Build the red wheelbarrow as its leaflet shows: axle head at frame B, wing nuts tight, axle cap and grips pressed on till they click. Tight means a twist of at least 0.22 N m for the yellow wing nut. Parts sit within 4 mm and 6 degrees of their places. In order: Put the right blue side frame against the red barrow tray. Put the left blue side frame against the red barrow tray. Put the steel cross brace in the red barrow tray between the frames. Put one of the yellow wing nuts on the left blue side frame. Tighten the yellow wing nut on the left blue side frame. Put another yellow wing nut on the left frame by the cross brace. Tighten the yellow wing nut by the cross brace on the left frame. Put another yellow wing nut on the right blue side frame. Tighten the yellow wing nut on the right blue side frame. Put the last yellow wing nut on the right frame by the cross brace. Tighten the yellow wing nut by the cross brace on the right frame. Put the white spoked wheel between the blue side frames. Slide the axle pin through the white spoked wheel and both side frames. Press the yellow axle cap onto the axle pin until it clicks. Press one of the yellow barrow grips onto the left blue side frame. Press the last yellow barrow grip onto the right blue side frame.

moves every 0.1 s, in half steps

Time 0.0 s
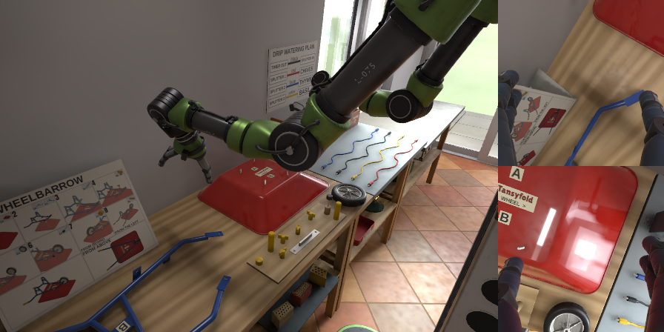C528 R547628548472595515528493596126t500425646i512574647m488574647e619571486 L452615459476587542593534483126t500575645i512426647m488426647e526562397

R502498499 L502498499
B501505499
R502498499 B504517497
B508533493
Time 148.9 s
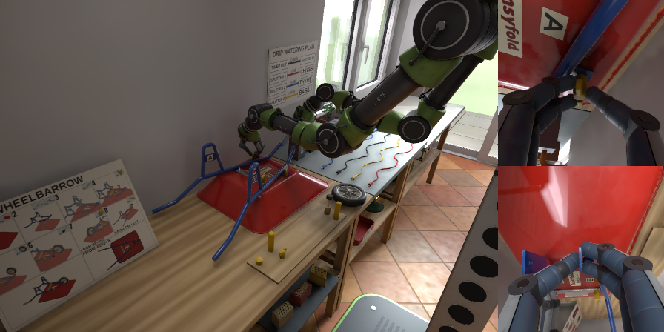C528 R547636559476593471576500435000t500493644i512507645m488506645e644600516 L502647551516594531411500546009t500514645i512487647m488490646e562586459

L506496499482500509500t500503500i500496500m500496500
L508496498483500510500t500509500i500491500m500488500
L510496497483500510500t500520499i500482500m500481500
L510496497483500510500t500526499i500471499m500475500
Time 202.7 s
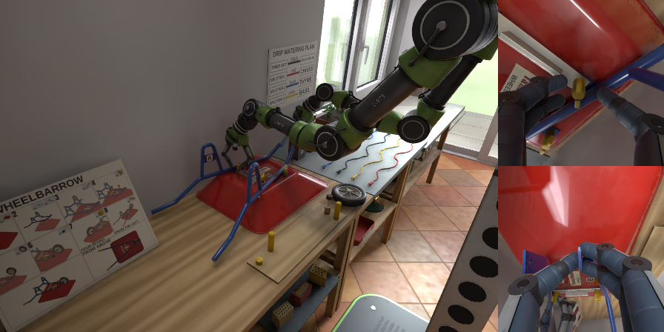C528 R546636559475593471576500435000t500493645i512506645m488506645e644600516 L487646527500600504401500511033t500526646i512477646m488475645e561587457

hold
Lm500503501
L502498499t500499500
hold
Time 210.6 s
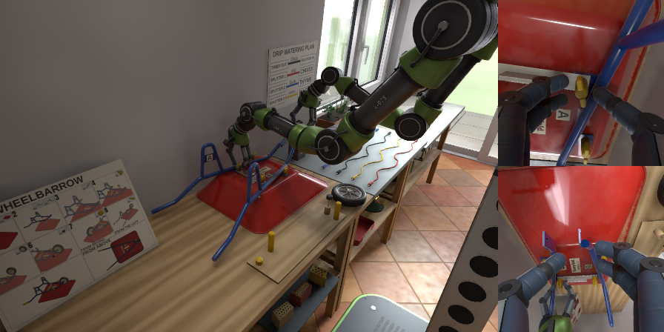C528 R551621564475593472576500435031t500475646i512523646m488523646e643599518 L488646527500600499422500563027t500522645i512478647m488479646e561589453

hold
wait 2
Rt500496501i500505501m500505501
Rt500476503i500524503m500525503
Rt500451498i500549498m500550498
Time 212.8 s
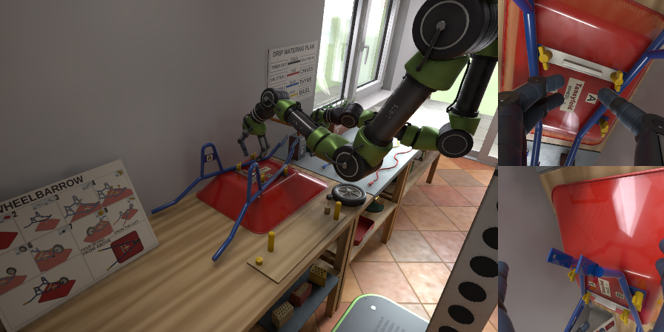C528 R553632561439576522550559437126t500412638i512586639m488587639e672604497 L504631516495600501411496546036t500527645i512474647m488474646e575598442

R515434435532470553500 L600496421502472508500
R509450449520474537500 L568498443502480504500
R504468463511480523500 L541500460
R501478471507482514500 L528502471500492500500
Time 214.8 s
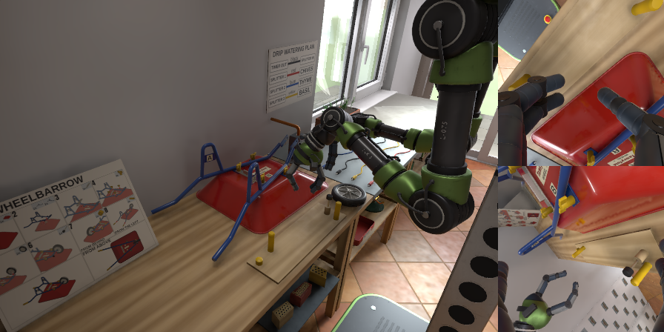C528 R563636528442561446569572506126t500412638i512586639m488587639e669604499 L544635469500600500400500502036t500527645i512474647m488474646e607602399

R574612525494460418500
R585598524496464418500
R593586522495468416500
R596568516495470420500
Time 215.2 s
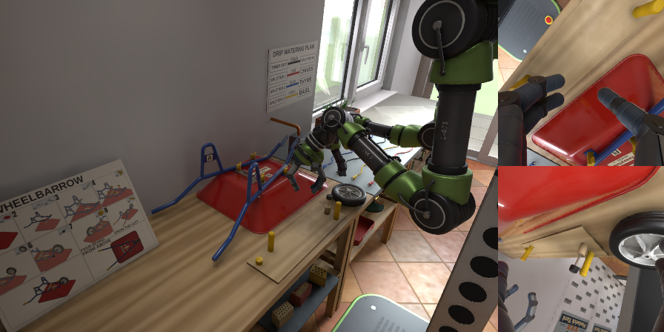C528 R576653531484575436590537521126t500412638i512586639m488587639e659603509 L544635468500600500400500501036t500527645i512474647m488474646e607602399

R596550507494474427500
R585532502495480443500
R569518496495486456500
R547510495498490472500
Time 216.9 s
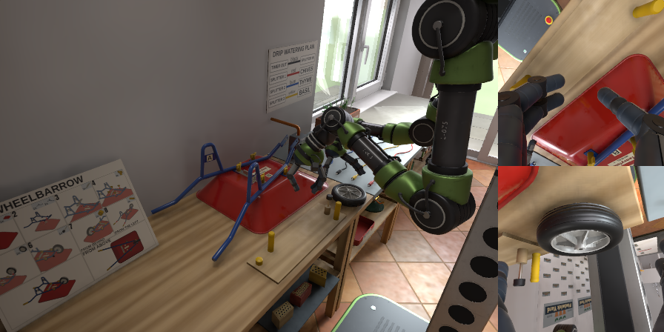C528 R594661532523571433594500533126t500412638i512586639m488587639e655602514 L544635468500600500400500502036t500527645i512474647m488474646e607602399

R509524473
R513536463
R515542457503500501500
R516546455
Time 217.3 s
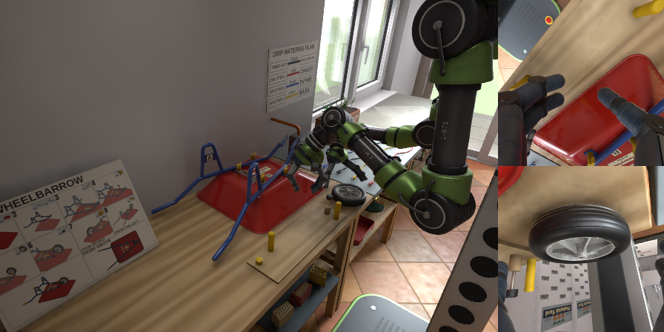C528 R595667526524571434594500534126t500412638i512586639m488587639e657603511 L544635468500600500400500502036t500527645i512474647m488474646e607602399

R515544457
R515540462
R513532467
R509520478
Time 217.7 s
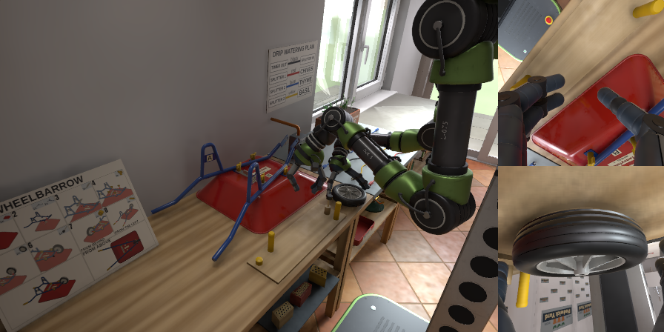C528 R597673521524572434594500534126t500412638i512586639m488587639e660603508 L544635468500600500400500502036t500527645i512474647m488474646e607602399

hold
hold
hold
hold
Rt500512507i500492505m500490506
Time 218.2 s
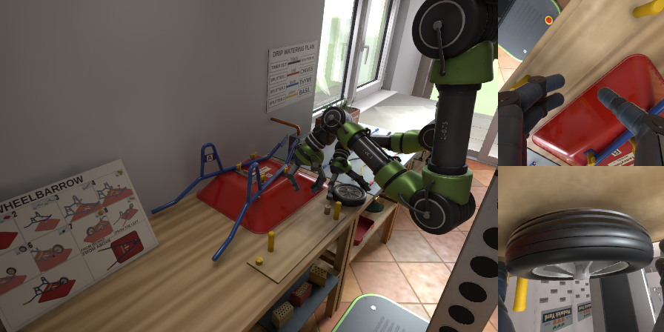C528 R598674520523572434594500534126t500412638i512586639m488587639e660604507 L544635468500600500400500502036t500527645i512474647m488474646e607602399

Rt500516507i500489507m500486507
Rt500516506i500489507m500486507
Rt500506502i500489505m500488504
Rt500503501i500499500m500502499
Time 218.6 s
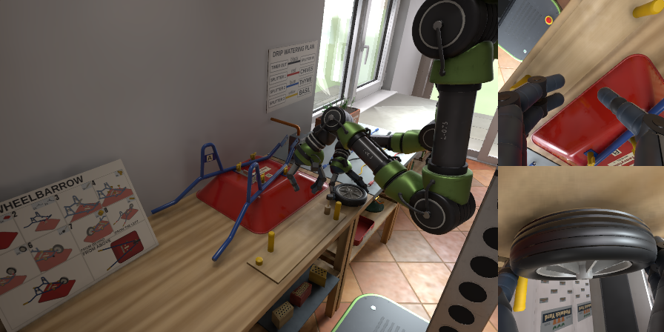C528 R598674520523572434594500534126t500425644i512577645m488574645e660604507 L544635468500600500400500502036t500527645i512474647m488474646e607602399

Rt500512504i500494502m500497501
Rt500523506i500490503m500491503
Rt500528507i500483506m500483506
R502500499t500524505i500481506m500482506
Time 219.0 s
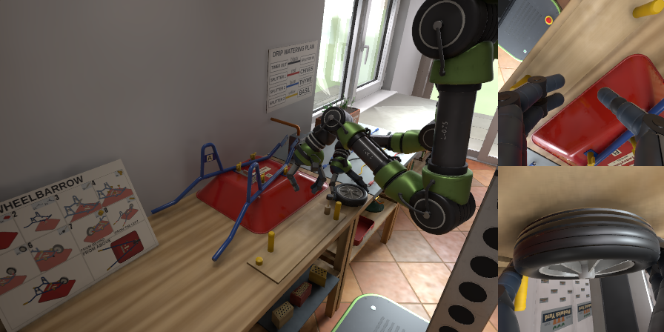C528 R597674520523572434594500534126t500431646i512577644m488576645e660604507 L544635468500600500400500502036t500527645i512474647m488474646e607602399

Rt500525504i500478507m500478507
hold
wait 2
R500484500 L516506510
R500464500 L532512525
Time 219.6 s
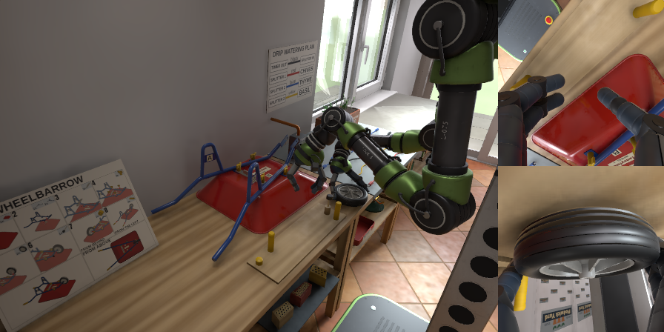C528 R598673520524572435594500534126t500431646i512577644m488576645e660604507 L544635468500600500400500501036t500527645i512474647m488474646e607602399

R498444501 L558516548500498500500
R496430506501500502500 L580516566501496497500
R483424524505500515500 L596516580
R468420544511502528500 L602516589503496496500
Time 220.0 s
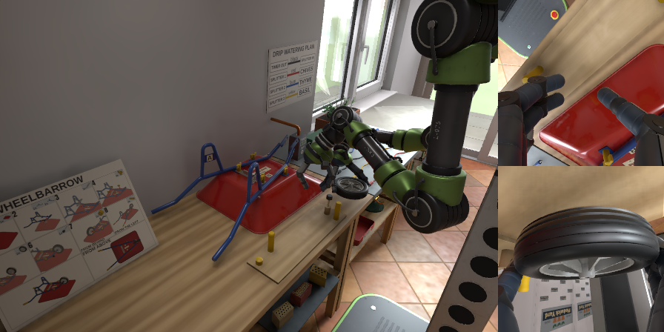C528 R597664521522573435594501534126t500431646i512576645m488576645e662604505 L555637477501600500400501500036t500527645i512474647m488474646e603603399

R455420564519504544500 L593526584
R448422576523506553500 L578534571500502500500
R448424580527508560500 L558536552
R449426580529510561500 L542530533499504503500
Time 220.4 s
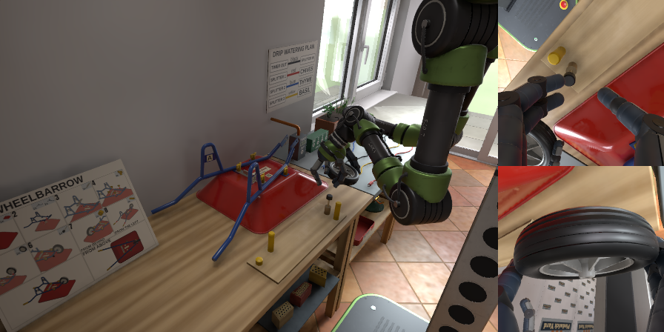C528 R589652532501583444592522532126t500431646i512577645m488576646e663604505 L568642489501600500400501500036t500527645i512474647m488474646e598604406

R453426578530512563500 L527520518
R454426575532512562500
R456426574532514562500
R456426574533516560500
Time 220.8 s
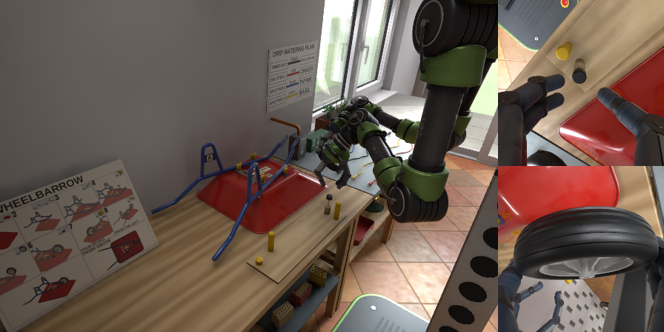C528 R580641545469586459583546533126t500430646i512577645m488575646e664604504 L571645492500600500400500501036t500527645i512474647m488474646e597604407

R454424575533516560500
R454422575533518560500
R451420579535518559500
R449418580535520559500
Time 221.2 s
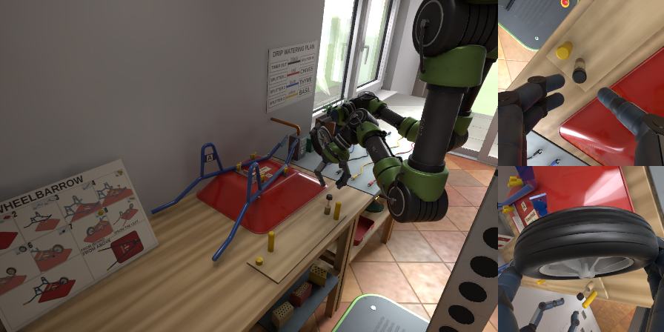C528 R572629557440577477568564536126t500431646i512577645m488575646e665604504 L571645492500600500400500501036t500527645i512474647m488474646e597604407

R445414584536522556500
R440414584535522554500
R436422579535522550500
R435436569532520544500
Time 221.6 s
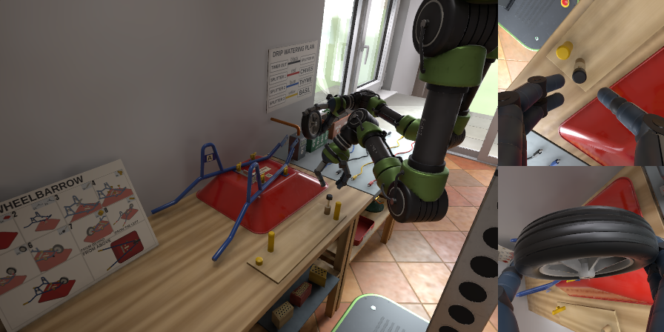C528 R563616571419558498552574542126t500431646i512577645m488575646e664604507 L571645492500600500400500501036t500527645i512474647m488474646e597604407

R443472538522516532500
R453508509513510518500
R467532487506504508500
R477536480
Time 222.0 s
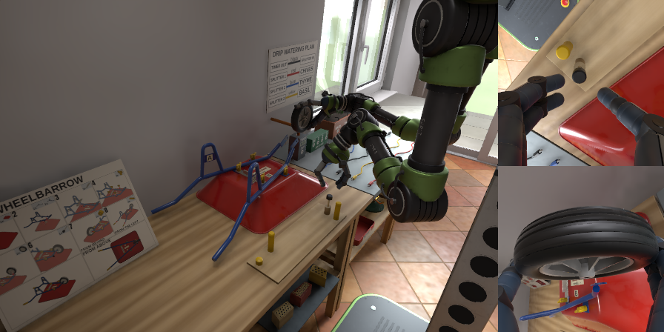C528 R554614576412546509545576546126t500431646i512577645m488575646e662604508 L571645492500600500400500501036t500527645i512474647m488474646e597604407

R488526484
Rt500524504i500477507m500478506
hold
hold
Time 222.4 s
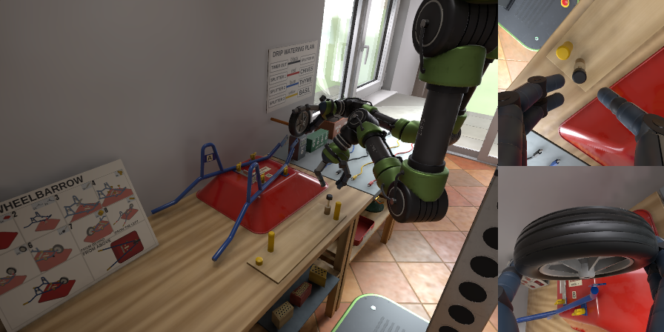C528 R552618574412546509544576547126t500430645i512577645m488575646e662604508 L571645492500600500400500501036t500527645i512474647m488474646e597604407

R501498497
hold
hold
hold
R501496497
L499500498
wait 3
R496504491501502502500
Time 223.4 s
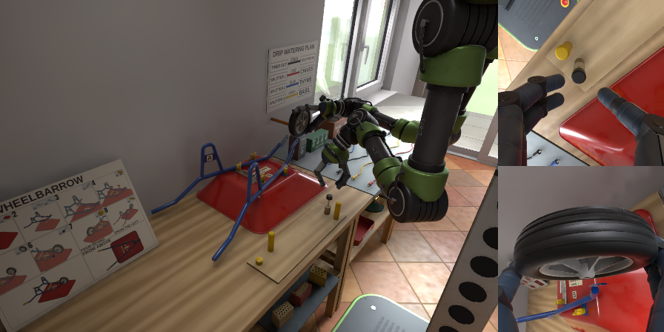C528 R552618574412546509544576547126t500430645i512577645m488575646e662604508 L570645492500600500400500501036t500527645i512474647m488474646e597604407

R491510486501504502500
R486520480
R483526477500504500500
R482532476
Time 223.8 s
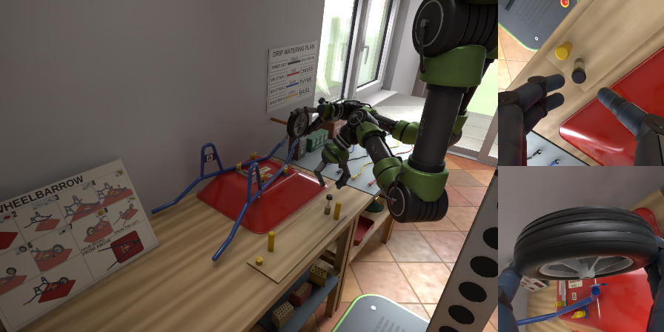C528 R550620572411545511545577546126t500430645i512577645m488575646e662604507 L570645492500600500400500501036t500527645i512474647m488474646e597604407

R482536476500502500500
R484536476
R486534480
R490524485
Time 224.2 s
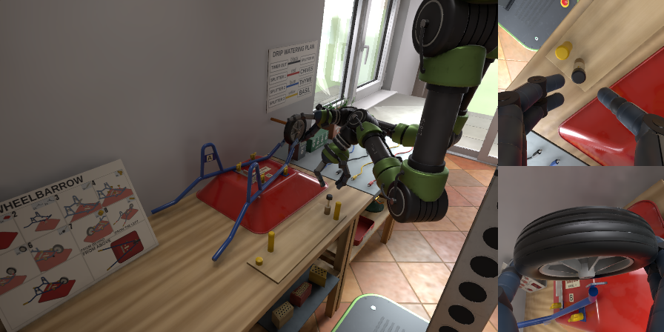C528 R547626568412545512545577546126t500430645i512577645m488575646e662604506 L570645492500600500400500501036t500527645i512474647m488474646e597604407

hold
hold
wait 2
R501500497
R498504496
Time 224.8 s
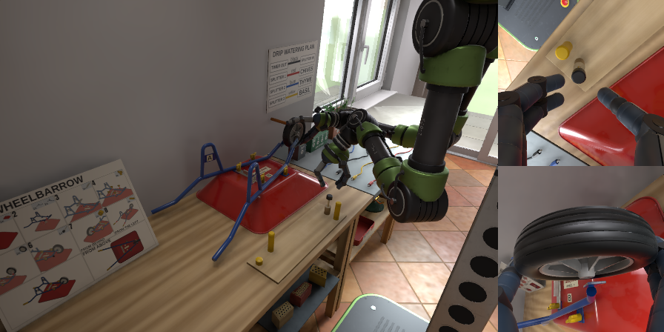C528 R547628567412545512545577546126t500430645i512577645m488575646e662604506 L570645492500600500400500501036t500527645i512474647m488474646e597604407

R497510493
R493516490
R491520486
R490520485
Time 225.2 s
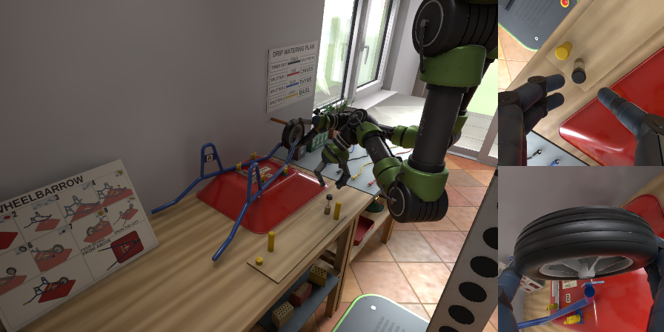C528 R546630566412545512545577546126t500430645i512577645m488575646e662604506 L570645492500600500400500501036t500527645i512474647m488474646e597604407

R491520486
R491518486
R493514490
R494510492
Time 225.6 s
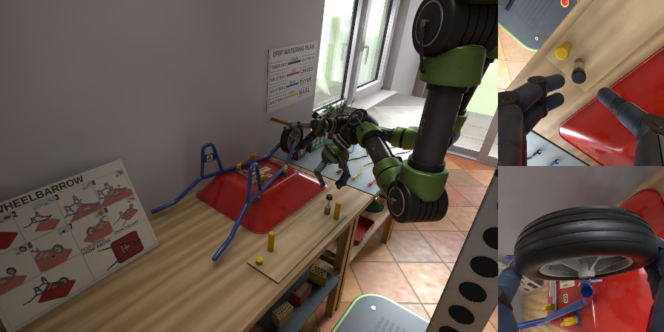C528 R544633565412545512545577546126t500430645i512577645m488575646e661604506 L570645492500600500400500501036t500527645i512474647m488474646e597604407

R497508495
hold
hold
R501498497
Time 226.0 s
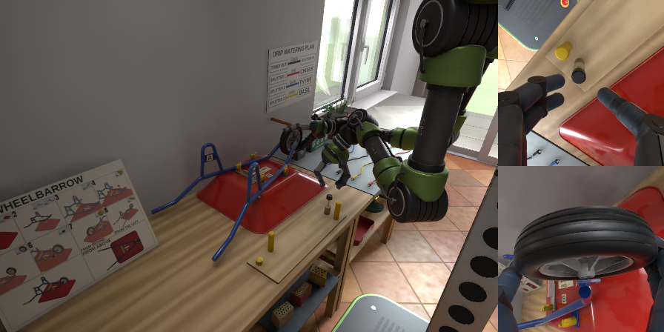C528 R543635564412545512545577546126t500430645i512577645m488575646e661604506 L570645492500600500400500501036t500527645i512474647m488474646e597604407

hold
R501498497
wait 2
L502516499
L502534499
L502550499
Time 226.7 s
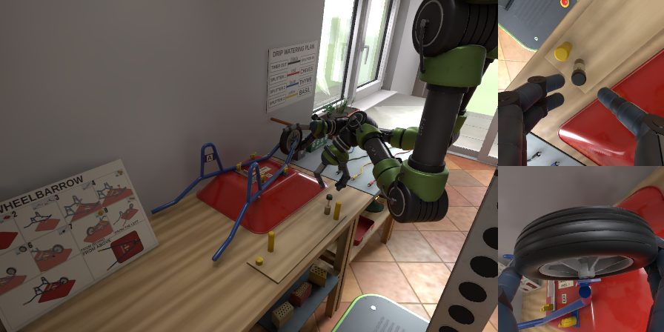C528 R543635564412545512545577546126t500430645i512577645m488575646e661604506 L571648492500600500400500501036t500527645i512474647m488474646e597604407

L502556499
L502554499
L502546499
L502530499502500499500
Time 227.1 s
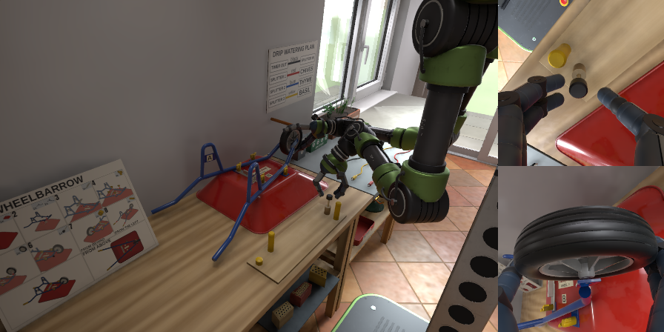C528 R543635564412545512545577546126t500430645i512577645m488575646e661604506 L571656492500600500400500501036t500527645i512474647m488474646e597604406

hold
hold
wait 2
Rt500523504i500476507 Lt500496500i500505500m500505500
hold
